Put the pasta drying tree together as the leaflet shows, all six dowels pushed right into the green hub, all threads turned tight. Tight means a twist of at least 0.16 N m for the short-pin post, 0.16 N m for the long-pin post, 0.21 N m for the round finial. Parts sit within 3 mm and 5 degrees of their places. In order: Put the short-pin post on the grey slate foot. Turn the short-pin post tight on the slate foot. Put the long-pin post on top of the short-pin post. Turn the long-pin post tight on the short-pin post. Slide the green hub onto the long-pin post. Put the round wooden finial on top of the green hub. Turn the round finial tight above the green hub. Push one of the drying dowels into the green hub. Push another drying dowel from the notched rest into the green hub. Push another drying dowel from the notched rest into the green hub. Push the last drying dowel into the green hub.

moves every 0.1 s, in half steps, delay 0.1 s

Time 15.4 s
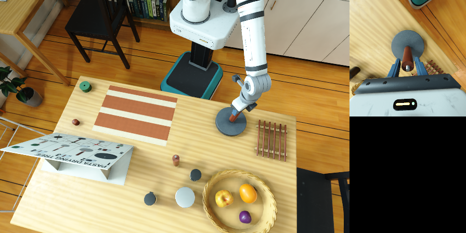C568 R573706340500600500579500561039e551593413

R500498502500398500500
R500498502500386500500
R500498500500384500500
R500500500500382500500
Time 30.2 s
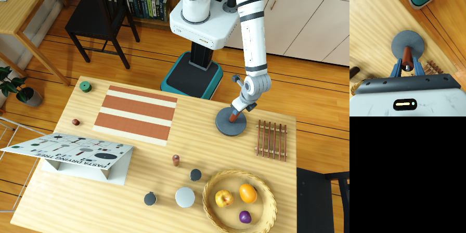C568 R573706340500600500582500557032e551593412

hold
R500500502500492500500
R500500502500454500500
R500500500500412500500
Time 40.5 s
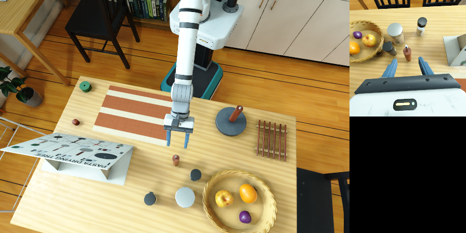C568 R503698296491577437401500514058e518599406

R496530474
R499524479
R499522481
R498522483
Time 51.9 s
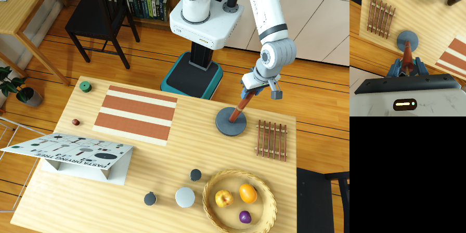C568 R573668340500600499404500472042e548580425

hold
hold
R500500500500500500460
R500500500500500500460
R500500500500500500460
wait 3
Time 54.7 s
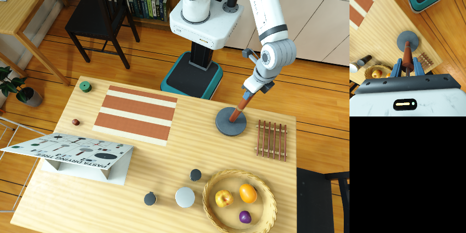C568 R573668340500600500582500557029e548581424

R501500496498500500500
R500500500500500500500
hold
hold
R500500498
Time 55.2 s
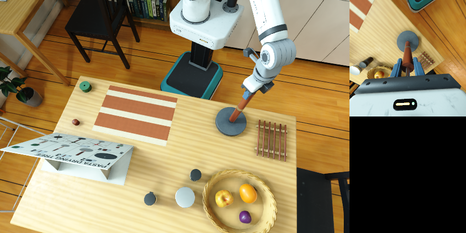C568 R573668340500600500582500557029e548581425

hold
R500500498500498500510
hold
hold
hold
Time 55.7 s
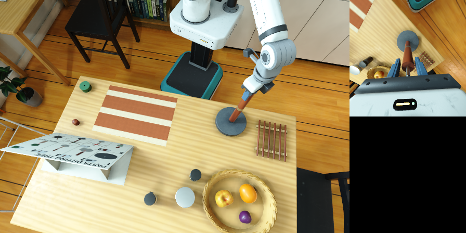C568 R573668340500600500582500557039e548581425

R500498500500480500500
R500500500500438500500
R500500500500402500500
R500500500500386500500
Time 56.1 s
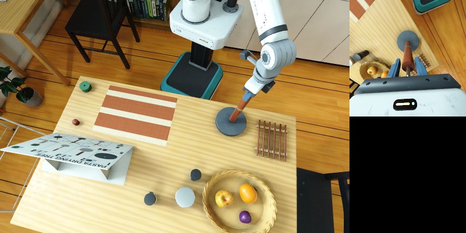C568 R573668340500600500556500583039e548581425

R500498500500384500500
R500498500500382498500
R500500500500382498500
R500500500500384500500
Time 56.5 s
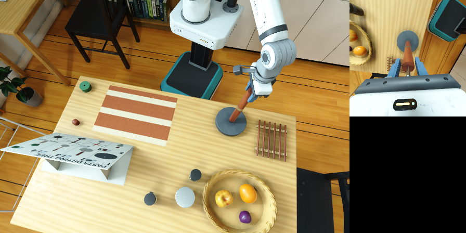C568 R573668340500600500479500598039e548581425

R500500500500384500500
R500500500500384500500
R500500500500384500500
R500500500500384500500
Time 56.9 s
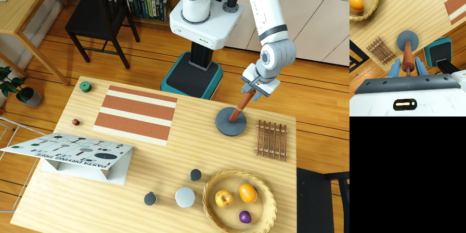C568 R573668340500600500415500553039e548581425

R500498502500382500500
R500498502500382500500
R500500500500384500500
R500500500500384500500
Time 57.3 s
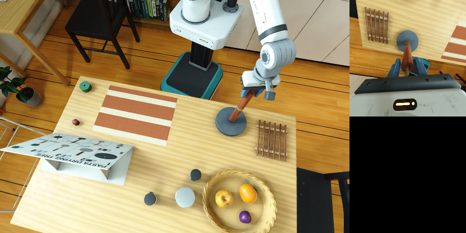C568 R573668340500600500403500476039e548581425

R500500500500384500500
R500500500500384500500
R500500500500384500500
R500500500500382500500
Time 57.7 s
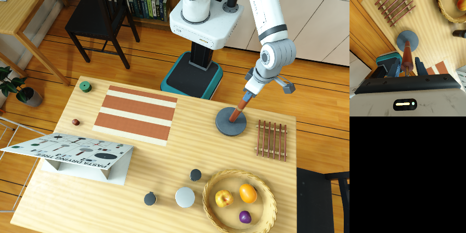C568 R573668340500600500450500413039e548581425

R500498500500382500500
R500498500500384500500
R500500500500384500500
R500500500500384500500
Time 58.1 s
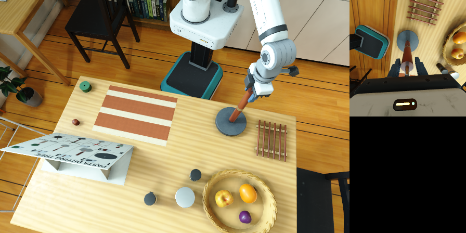C568 R573668340500600500528500404039e548581425

R500500502500384500500
R500500500500384500500
R500500500500382500500
R500500500500382500500
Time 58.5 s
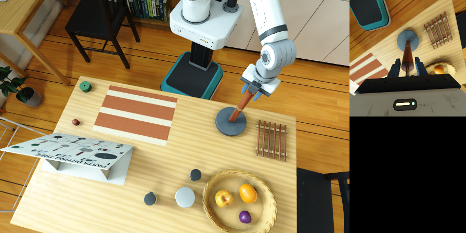C568 R573668340500600500589500454039e548581424

R500500500500404498500
R502498500500446498500
R500498500
hold
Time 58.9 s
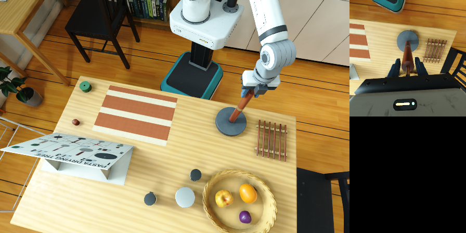C568 R573668340500600500600500497039e548581424

R500500502498502500461
hold
R500500500500500500500
hold
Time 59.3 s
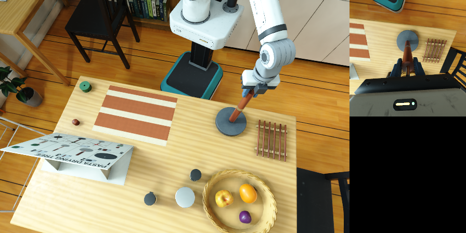C568 R573668340500600499600500496029e548580425

hold
hold
R500500500500520500500
R500500500500562500500
R500500500500598500500
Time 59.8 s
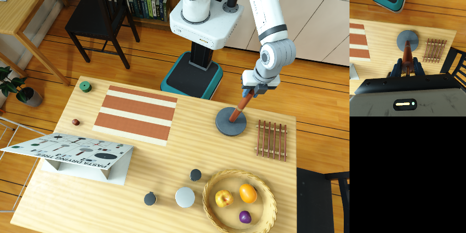C568 R573668340500600499599500487029e548581425

R500500500500614500500
R500500500500616500500
R500500500500618500500
R500500500500618500500
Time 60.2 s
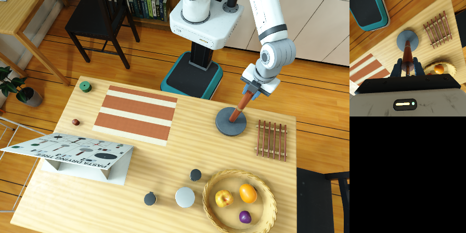C568 R573668340500600499562499422029e548580425

R500500500500618500500
R500500500500616500500
R500500498500616500500
R500500498500616500500
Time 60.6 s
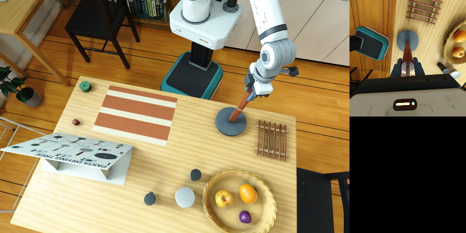C568 R573668340500600499486499401029e548581425

R500500498500618500500
R500500498500618500500
R500500498500616500500
R500500498500616500500
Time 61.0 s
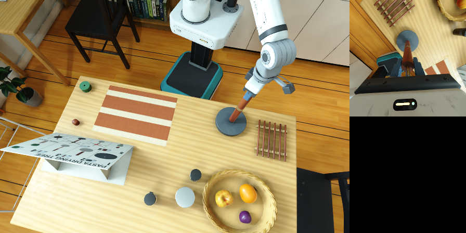C568 R573668340500600500419500442029e548581425

R500500498500616500500
R500500498500618500500
R500500498500618500500
R499500498498618500500
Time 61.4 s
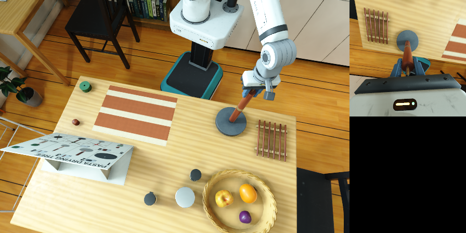C568 R573668340500600500402500518029e548581425

R499500498498616500500
R499500498500616500500
R499500498500616500500
R499500498500618500500
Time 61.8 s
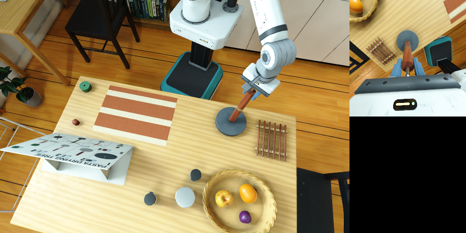C568 R573668340500600500445500583029e548581425

R499500498500618500500
R499500498500618500500
R498500500500616500500
R498500500500616500500
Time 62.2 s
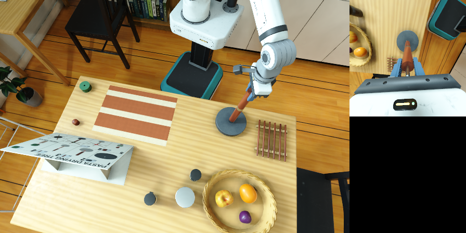C568 R573669340500600500522500597029e548581424

R498500500500616500500
R498500500500596500500
R498500500500556500500
hold
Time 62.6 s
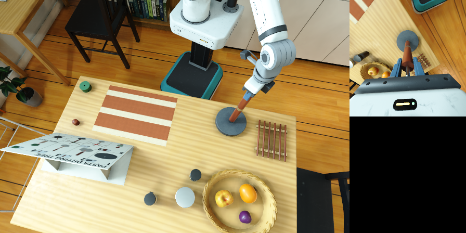C568 R573669340500600500580500560029e548581425

hold
hold
R500500500500498500510
hold
hold
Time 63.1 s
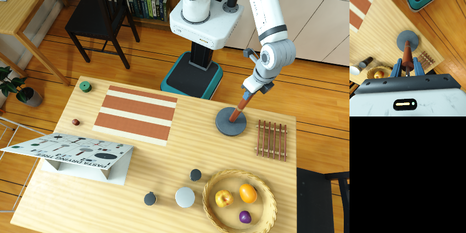C568 R573669340500600500582500557032e548581425

R500500500500500500500
hold
hold
R500500500500480500500
R500500500500438500500
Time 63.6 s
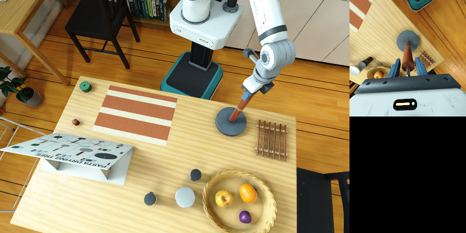C568 R573669340500600500580500560039e548581425

R500500500500402500500
R500498500500386500500
R500498500500382500500
R500498502500382500500
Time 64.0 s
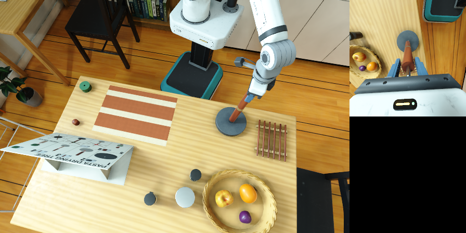C568 R573669340500600500520500598039e548581424

R500500502500382500500
R500500500500384500500
R500500500500384500500
R500500500500384500500
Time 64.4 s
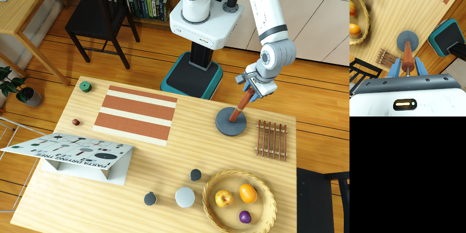C568 R573669340500600500443500582039e548581425

R500500500500384498500
R500500500500384498500
R500500500500382500500
R500500500500382500500
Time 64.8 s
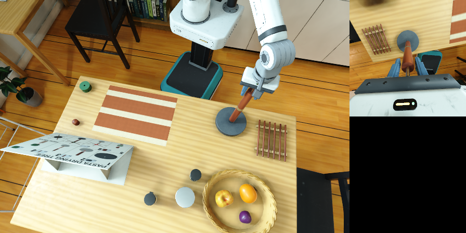C568 R573669340500600500401500516039e548581425

R502498500500384500500
R500500500500384500500
R500500500500384500500
R500500502500382500500
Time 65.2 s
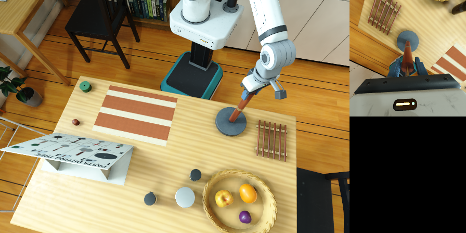C568 R573669340500600500420500440039e548581424

R500500500500382500500
R500498500498384500500
R500498500498384500500
R500498502500384500500
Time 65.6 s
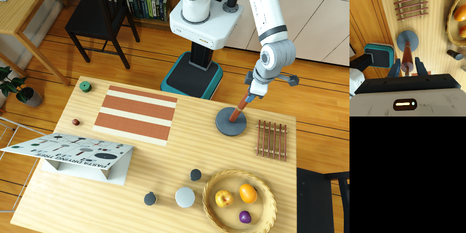C568 R573669340500600499488500401039e548581425

R500500500500382500500
R500500500500384500500
R500500500500384500500
R500500500500384500500
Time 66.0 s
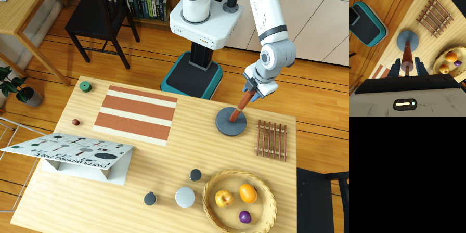C568 R573669340500600500563500423039e548581425

R500500500500382500500
R500500500500382500500
R500498502498404500500
R500500500498446500500
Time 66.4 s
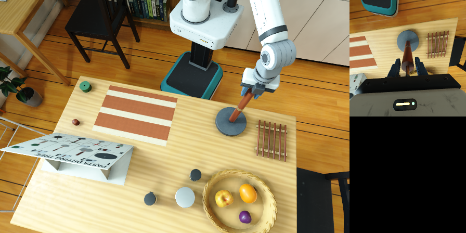C568 R573669340500600500599500489039e548581425

R500500500
hold
R500500500500500500461
hold
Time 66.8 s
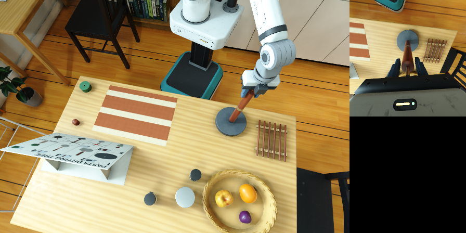C568 R573669340500600499600500497039e548581425

hold
hold
hold
hold
R500500500500522500500
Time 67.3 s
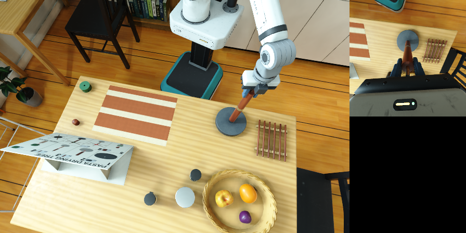C568 R573669340500600499600500497029e548581425

R500500500500564500500
R500500500500598500500
R500500500500614498500
R500500500500616498500
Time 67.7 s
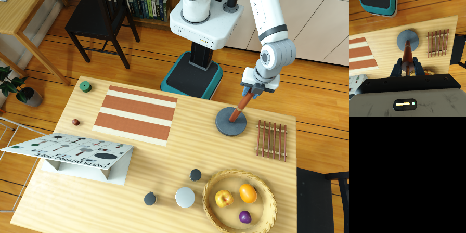C568 R573669340500600499588500452029e548581425

R502500500500618498500
R502500500500616500500
R502500500500616500500
R500500500500616500500
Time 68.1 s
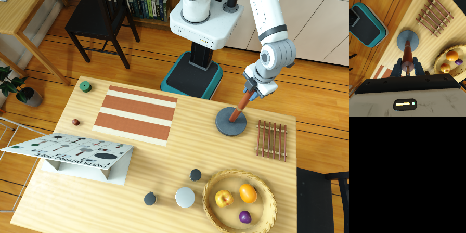C568 R573669340500600500526500404029e548581425

R500500500500618500500
R500500498500618500500
R500500498500616500500
R500500498500616500500
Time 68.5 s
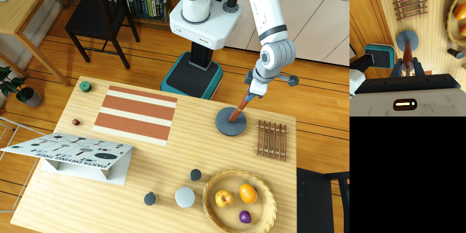C568 R573669340500600500448500414029e548581424

R500500498500618500500
R500500498500618500500
R500500498500616500500
R500500498500616500500
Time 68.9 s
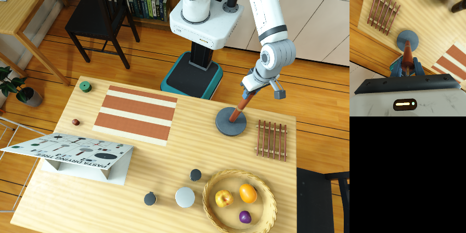C568 R573669340500600500402500478029e548581425

R500500498500616500500
R500500498500618500500
R499500498500618500500
R499500498500618500500
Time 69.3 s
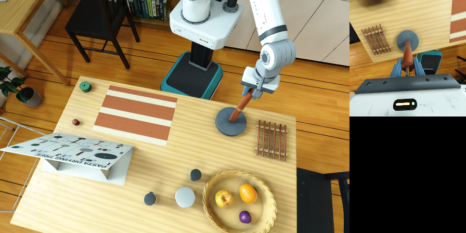C568 R573669340500600500417500555029e548581425

R499500498500616500500
R498500500500616500500
R498500500500616500500
R498500500500618500500
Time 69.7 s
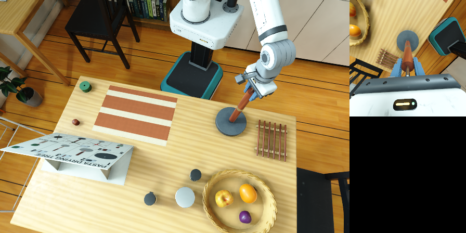C568 R573669340500600500482500598029e548581425

R498500500500618500500
R498500500500616500500
R498500500500616500500
R500500500500596500500
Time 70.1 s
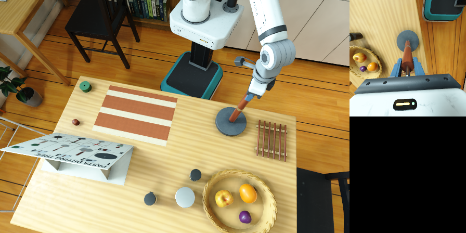C568 R573669340500600500558500581029e548581425

R500500500500554500500
R500500500500518500500
hold
hold
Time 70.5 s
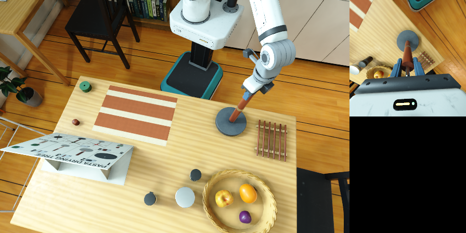C568 R573669340500600499582500557029e548581425

R500498500500500500510
hold
hold
hold
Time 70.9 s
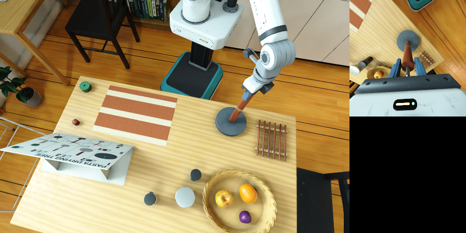C568 R573669340500600499582500557039e548581425

R500500500500496500500
R500500500500460500500
R500500502500416500500
R500500502500390500500
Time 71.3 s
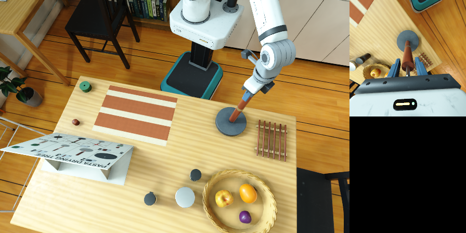C568 R573669340500600500564500577039e548581425

R500500500500384500500
R500500500500384500500
R500500500500384500500
R500500500500384500500
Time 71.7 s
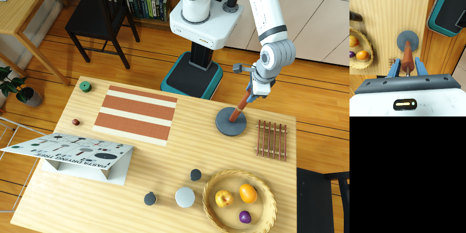C568 R573669340500600500490500599039e548581425

R500500500500382500500
R500500500500382500500
R500498500500384500500
R500498500500384500500
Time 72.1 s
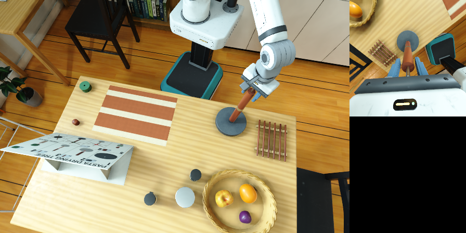C568 R573669340500600499421500561039e548581425

R500500500500384500500
R500500500500382500500
R500500502500384500500
R500500502500384500500
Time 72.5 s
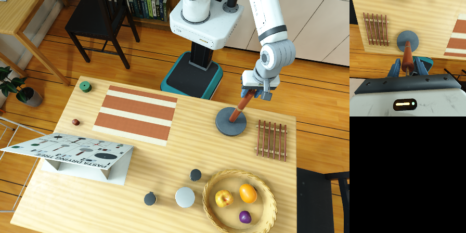C568 R573669340500600500401500485039e548581425

R500500500500384500500
R500500500500382500500
R500500500500382500500
R500498500500384500500
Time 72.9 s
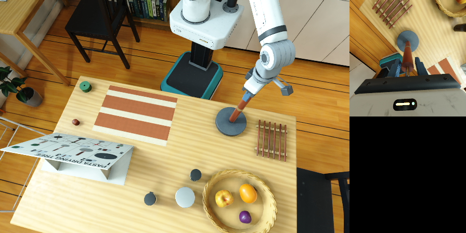C568 R573669340500600500442500418039e548581425

R500498500500384500500
R500500500500384500500
R500500500500384500500
R500500500498384500500
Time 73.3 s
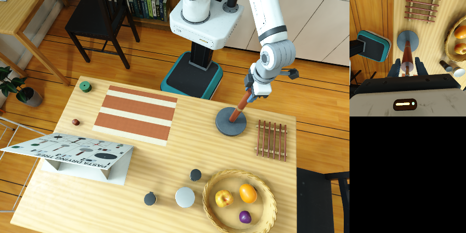C568 R573669340500600500518500402039e548581424

R500500500498382500500
R500498502500382500500
R500498500500384500500
R500500500500384500500
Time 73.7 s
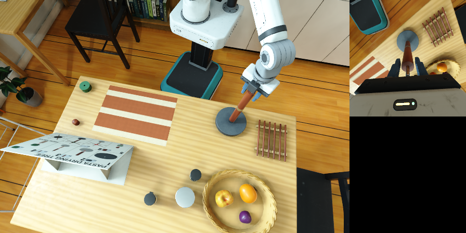C568 R573669340500600500584500445039e548581425

R500500500500388500500
R500500500500424500500
R500500500500466500500
hold
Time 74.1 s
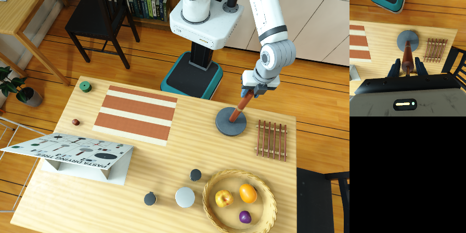C568 R573669340500600500600500496039e548581424

R500500500500500500461
hold
hold
R500498502
